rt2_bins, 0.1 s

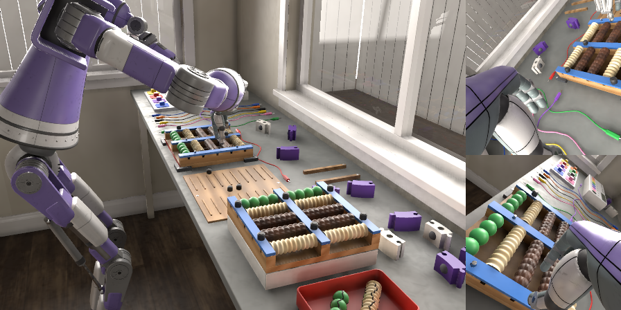R 441 -47 80, 1 0 -100, 0 100 0, 20, tips 15 23 124, 15 71 126, 6 43 74, -10 40 66. L 350 358 196, 0 0 -100, -86 51 0, 61, tips 15 -9 124, 21 -85 125, 4 -85 125, -12 -85 122. Base. Camera 41 -1385 611, 29 87 -39, 95 -32 -1

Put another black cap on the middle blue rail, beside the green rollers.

0 119 114 128 128 128 128 203 128 128 128 128 128 128 128 128 128 128 128 128 128 128 128 128 128 128 93 128 128 128 128 128 128 128 128 128 128 128 128 128 128 128
